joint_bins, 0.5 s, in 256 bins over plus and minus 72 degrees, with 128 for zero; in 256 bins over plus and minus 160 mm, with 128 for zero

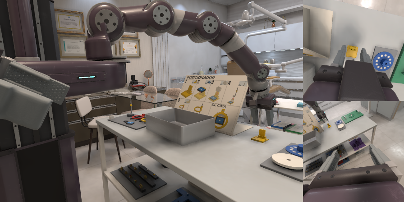R joints 15 -7 63 119 -80 -59 -172, 336 -64 291, 40 77 -50, 87 -48 -4, 94. L joints 60 83 4 46 -16 30 34, 346 736 81, 5 35 -94, 99 -15 -1, 47. Torso joints 827. Base. Camera 567 -124 320, -71 68 -17, 70 71 -4

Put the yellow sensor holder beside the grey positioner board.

128 128 128 128 128 128 128 255 128 142 125 117 129 128 127 127 128 128 128 128
